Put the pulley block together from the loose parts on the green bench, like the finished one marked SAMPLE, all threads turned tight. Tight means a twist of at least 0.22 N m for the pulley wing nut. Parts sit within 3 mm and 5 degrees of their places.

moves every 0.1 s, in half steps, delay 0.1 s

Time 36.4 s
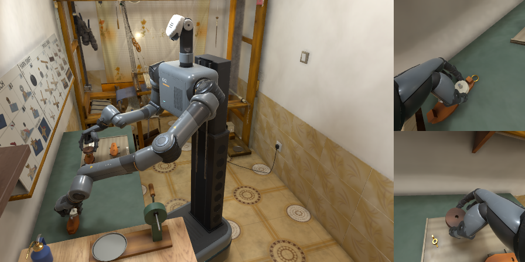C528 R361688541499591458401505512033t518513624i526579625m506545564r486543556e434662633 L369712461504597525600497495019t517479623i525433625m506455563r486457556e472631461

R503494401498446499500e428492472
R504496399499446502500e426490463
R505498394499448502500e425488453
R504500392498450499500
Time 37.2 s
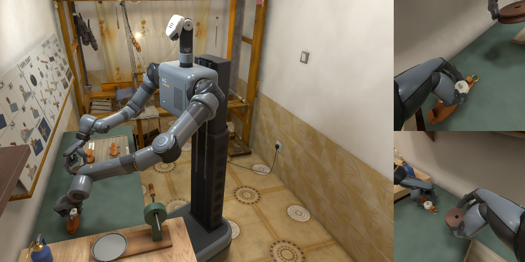C528 R364688498527591468417505444033t518513624i526579625m506545564r486543556e406657610 L369712461504597525600497495019t517479623i525433625m506455563r486457556e472631461

R502514452497486501500
R501514472499492502500
R500510488
R500504496
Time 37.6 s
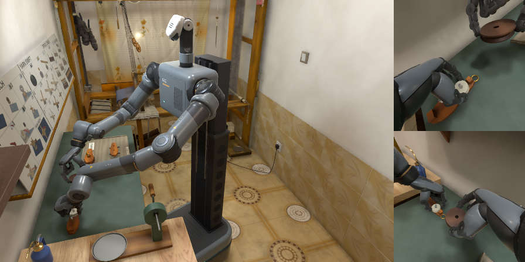C528 R364691490529591470422505438033t518513624i526579625m506545564r486543556e403656604 L369712461504597525600497495019t517479623i525433625m506455563r486457556e472631461

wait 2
Lt503485497i498515496
Lt501495499i499505499
Lt500501500i500499500
Lt500501500i500499500
Lt500502500i500498500
Lt500502500i500498500
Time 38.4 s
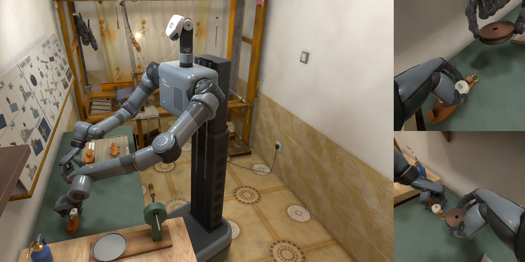C528 R364691490529591470422505438033t518513624i526579625m506545564r486543556e403656604 L369712461504597525600497495023t517482623i526430625m506455563r486457556e472631461

Lt500505500i500493500m500500502r500501502
Lt500508500i501489500m500501506r500501505
Rt504520497 Lt500506500i501491500m500502507r500501506
Lt500503500m500501507r500501505
Lm500500506r500501505
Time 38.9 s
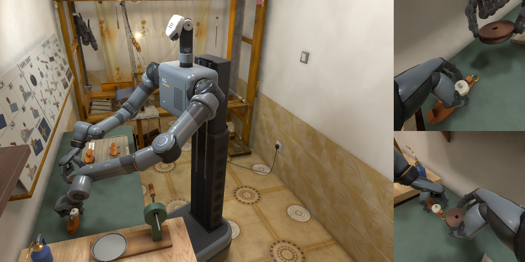C528 R364691490529591470422505438033t519512624i526579625m506545564r486543556e403656604 L369713461504597525600497495034t517488623i527420625m506457569r487458561e472631461

Lr500501504
Lr500501503
hold
Lm500500501r500500501
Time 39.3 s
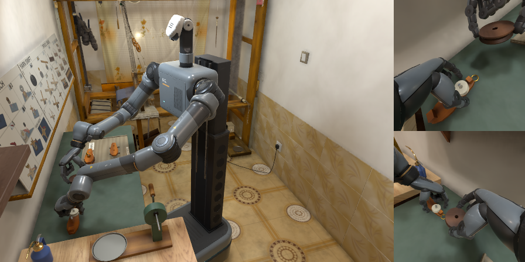C528 R364691490529591470422505438033t519512624i526579625m506545564r486543556e403656604 L369712461504597525600497495034t517489623i527419625m506457575r487460566e472631461

hold
L500498500
L500488500
L502476501e508484484
L506460501499502502500e518476471
L516446505499506502500
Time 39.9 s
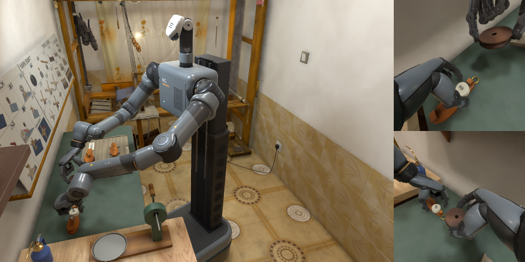C528 R364691490529591470422505438033t519512624i526579625m506545564r486543556e403656604 L369707461504597525600498495034t517489623i527419625m506457575r487460567e475628457

L542442517496510502500
R501498498 L566448530492514502500
R504496490 L584462539491516504500
R507494478 L591472543491520504500
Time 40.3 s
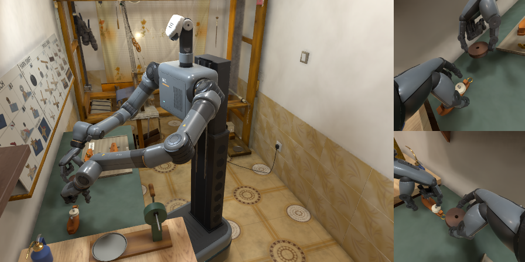C528 R364691489529591470422505438033t519512624i526579625m506545564r486543556e403656603 L382696467503598519599499486034t517489623i527419625m506457575r487460567e490623446

R508494460 L594482542489522503500e578474469
R510494443 L596488543489522503500
R513498423 L596492543489524503500
R516500411 L596498543489524503500
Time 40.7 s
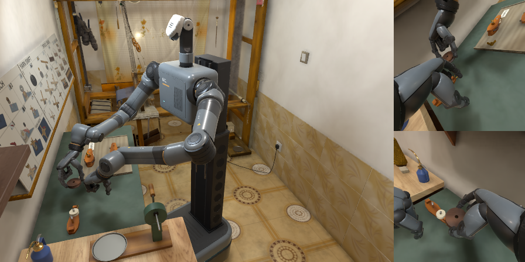C528 R366690477529591470422505438033t519512624i526579625m506545564r486543556e403656592 L403693476502600509595500470034t517489623i527419625m506457575r487460567e507618441

R518508407 L593502539491520504500
R518518410t501520497 L591506540492518502500
R513530430 L578510537492514502500
R507540455 L562514529494510501500
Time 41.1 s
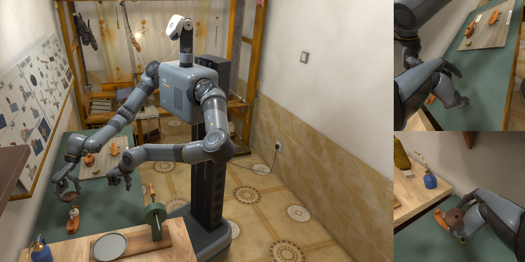C528 R370694459529591470422505438033t518513624i526579625m506545564r486543556e405652575 L422694484500600501590500457034t517489623i527419625m506457575r487460567e521616440

R503538480 L540516518497508501500
R500526496498500499500 L521516511
R499516502 L510510506
Rt504520497
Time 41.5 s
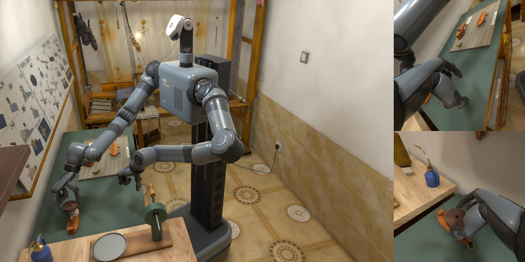C528 R370700456530591470422505438033t517513624i526579625m506545564r486543556e406652571 L428697486500600500589500454034t517489623i527419625m506457575r487460567e526617441

hold
hold
hold
Li500499500
Lt500506501i501492501m500499511
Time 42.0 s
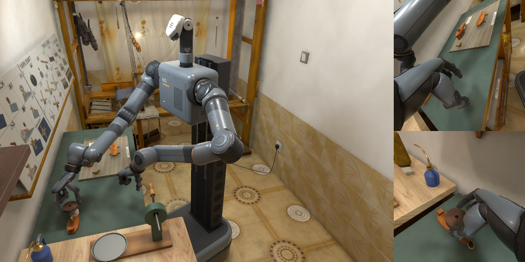C528 R370700456530591470422505438033t518512624i526579625m506545564r486543556e406652571 L428697486500600500589500454034t517489623i527419625m506457575r487460567e526617441

L500500500t500514501i501485501m500489531
Lt500520499i502479499m500461546
Lt500518497i501486498m500440536
Li501490497m500455517
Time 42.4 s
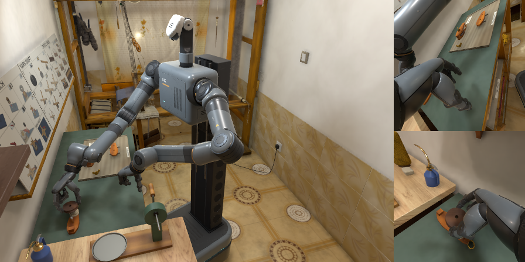C528 R370700456530591470422505438033t518512624i526579625m506545564r486543556e406652571 L428697486500600500589500454071t517505624i528400625m506434617r487460567e526617441

Lm500474502
Li500497499m500489499
hold
hold
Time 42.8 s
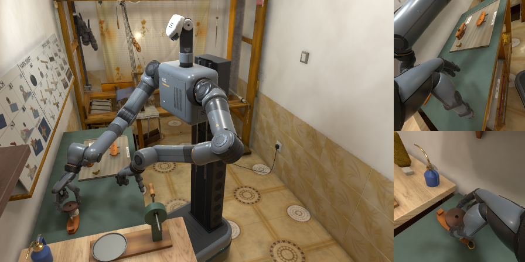C528 R370700456530591470422505438033t518512624i526579625m506545564r486543556e406652571 L428697486500600500589500454096t516513621i529394623m506395625r487460567e526617441

L500500500
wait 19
R501500498
R505500489e493492493
R508502479e491486485
R509506475e494484480
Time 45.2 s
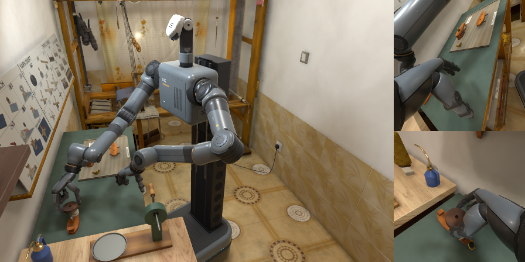C528 R371700455530591470422505438033t518512624i526579625m506545564r486543556e405651570 L428697486500600500589500454096t516513621i529394623m506393624r487460567e526617441

R510510476e499486478
R507512481
R504514490
R502514497
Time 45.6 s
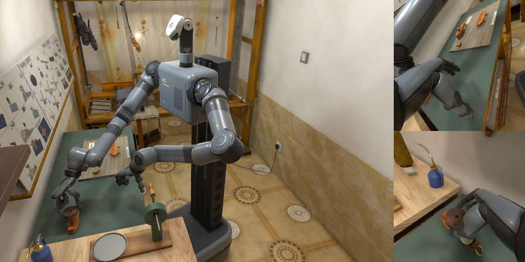C528 R373703450530591470422505438033t518512624i526579625m506545564r486543556e406648566 L428697486500600500589500454096t516513621i529394623m506393624r487460567e526617441

R502514501
R500512500
R499510502
R499510502
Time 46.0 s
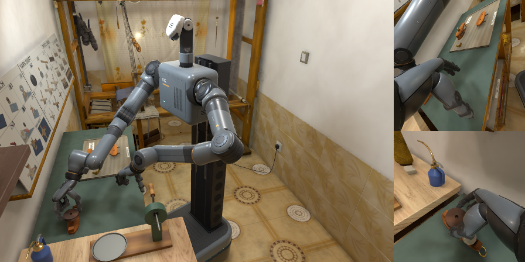C528 R373705450530590469422504438033t519512624i526578625m506545564r486543556e407649565 L428697487500600500589500454096t516513621i529394623m506393624r487460567e526617441

hold
hold
hold
hold
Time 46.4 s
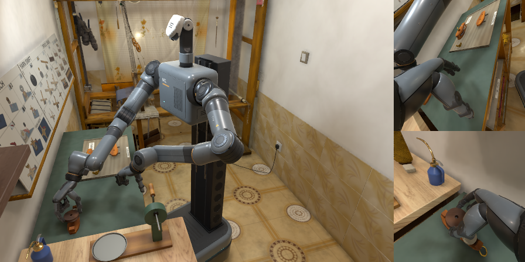C528 R373706450530591470422505438033t519512624i526578625m506545564r486543556e407649565 L428697486500600500589500454096t516513621i529394623m506393624r487460567e526617441

hold
hold
R499498502
hold
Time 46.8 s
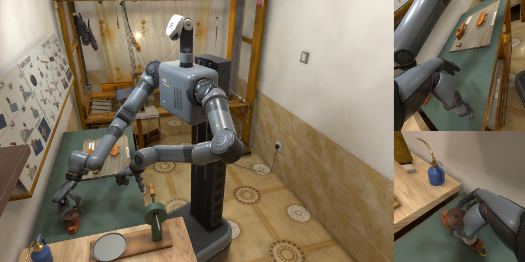C528 R373706450530591470422505438033t519512624i526578625m506545564r486543556e407649565 L428697486500600500589500454096t516513621i529394623m506393624r487460567e526617441

hold
hold
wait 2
R500500500
R500508500
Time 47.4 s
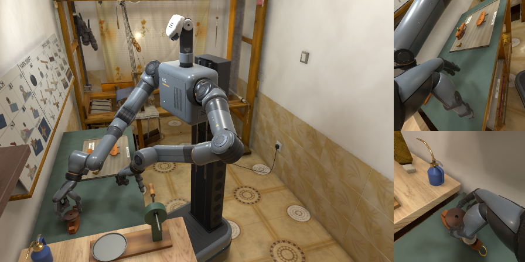C528 R373706450530591470422505438033t519512624i526578625m506545564r486543556e407649565 L428697486500600500589500454096t516513621i529394623m506393624r487460567e526617441

R500518500
R500526500
R500528500
R503526499
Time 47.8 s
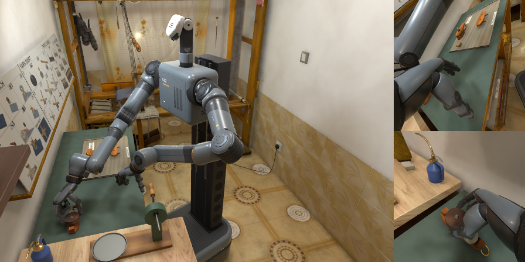C528 R373711450530591470422505438033t519512624i526578625m506545564r486543556e408649563 L428697486500600500589500454096t516513621i529394623m506393624r487460567e526617441

R501520498
R500512500
hold
hold
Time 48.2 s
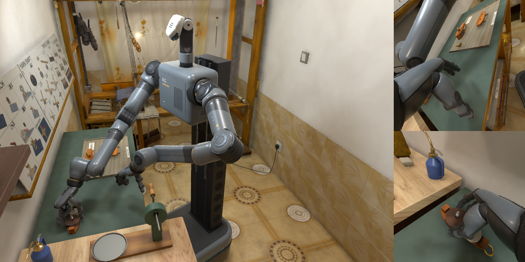C528 R373714450530591470422505438033t519512624i526578625m506545564r486543556e409649562 L428697486500600500589500454096t516513621i529394623m506393624r487460567e526617441

hold
hold
hold
R500500500
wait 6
Rt501520498
hold
hold
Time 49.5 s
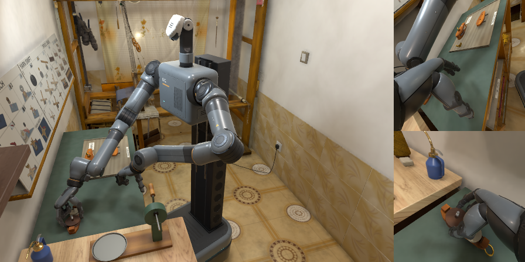C528 R373714450530591470422505438033t518512624i526578625m506545564r486543556e409649562 L428697486500600500589500454096t516513621i529394623m506393624r487460567e526617441

hold
hold
Rt504520497
hold
hold
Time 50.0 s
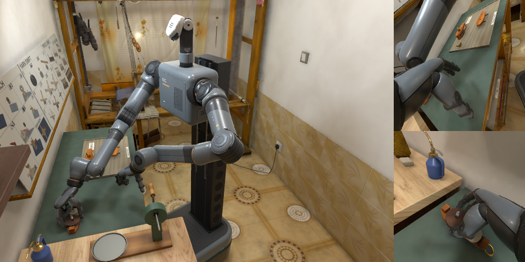C528 R373714450530591470422505438033t518512624i526578625m506545564r486543556e409649562 L428697486500600500589500454096t516513621i529394623m506393624r487460567e526617441

hold
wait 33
Rt502513499i499488499 Lt500489502i499509501m500505500
Rt501503500i500497500 Lt500483502i499514501m500510500
Rt500499500i500501500 Lt500482502i499515501m500513500
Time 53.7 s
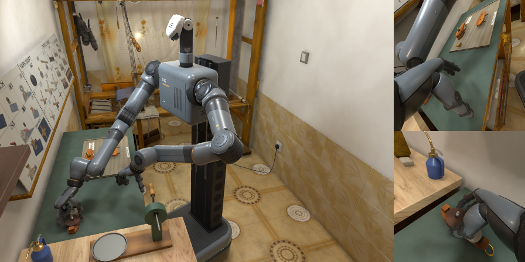C528 R373714450530591470422505438033t518512624i526579625m506545564r486543556e409649562 L428697486500600500589500454093t516508623i529399624m506396624r487460567e526617441

Rt500498500i500501500 Lt500486500i499513500m500513500
Rt500498500i500501500 Lt500494500i499506500m500513500
Rt500498500i500502500 Lt500495500i499505500m500511500
Rt500494500i501507500m500499503r500499503 Li500504500m500505500
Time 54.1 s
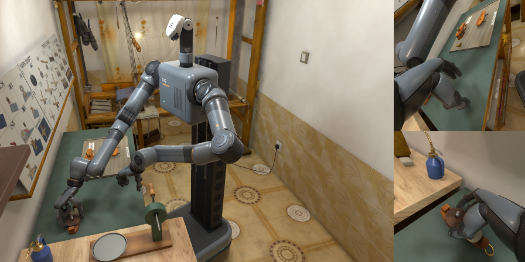C528 R373714450530591470422505438037t518510624i527581625m506545564r486543556e409649562 L428697486500600500589500454062t517492623i527414624m506413624r487460567e526617441

Rt499490500i501512500m500499507r500498506 Lt500497500i500502500m500499500
Rt499491500m500498507r500498508 Lt501492500i500503500m500501500r500500499
Rm500500506 Lt501500500i500501500m500501500r500501500
Ri500502500m500500505r500500504 Lt500501500m500502500r500500501
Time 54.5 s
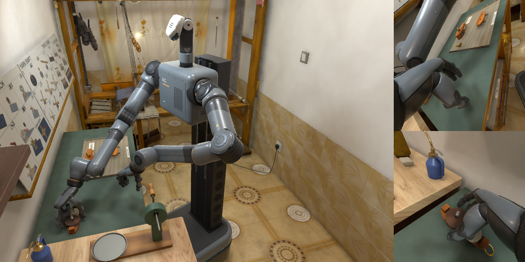C528 R373714450530591470422505438051t517500624i528592625m506543570r487540563e409649562 L428697486500600500589500454053t517486624i527417624m506416624r487460566e526617441

Lr500500501
Rr500500502
hold
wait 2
R500498500
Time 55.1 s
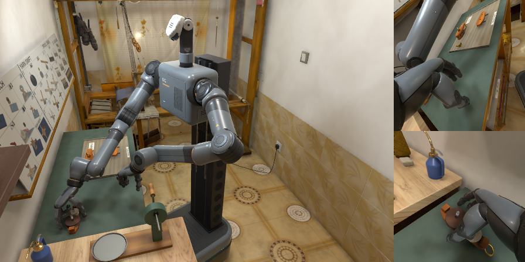C528 R373714450530591470422505438053t517499624i528594625m506543574r487540567e409649562 L428697486500600500589500454055t517489624i527417624m506417624r487460567e526617441

R500486500
R500470504
R500454514500502500500
R500444533500504500500
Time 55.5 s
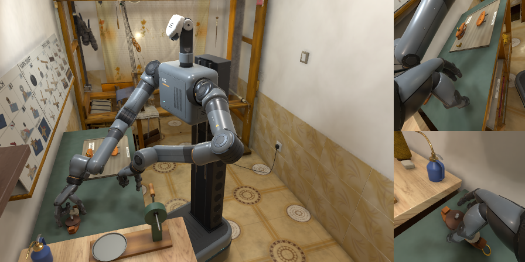C528 R373708451529591470421505438053t517499624i528594625m506543574r487540567e408650566 L428697486500600500589500454055t517489624i527417624m506417624r487460567e526617441

R500446564498506499500e480526582
R500458590498506499500e484530601
R502468603499508497500e494528605
R504474606499508497500 L498498503
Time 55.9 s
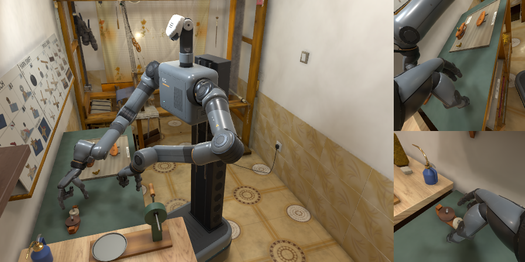C528 R373698468528590467418504443053t517499624i528594625m506543574r487540567e405656586 L428697486500600500589500454055t517489624i527417624m506417624r487460567e526617441

R504480606499510497500 L489496507
R503484608501510498500 L475494517
R502488610501510498500 L459492531
R502490610499512497500 L445490543e441526503
